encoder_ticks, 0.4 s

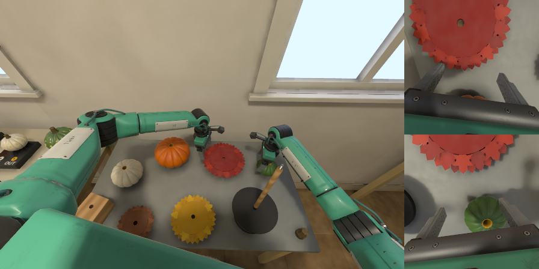R joints 43 19 -45 74 -133 91 -54, 664 -149 104, 2 13 -99, 100 -4 1, 99. L joints 70 29 -92 77 -99 68 -47, 651 130 124, 0 -16 -99, -99 11 -2, 99. Torso joints 720. Base. Camera 135 20 791, 67 17 -72, 24 -97 0
2534,2268,1539,2889,530,3083,1432,99,2839,2377,1004,2929,916,2822,1512,99,720,0,0,2048

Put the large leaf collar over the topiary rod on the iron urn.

2577,2187,1514,2743,544,3024,1361,99,2800,2365,1017,2820,932,2780,1500,99,720,0,0,2048
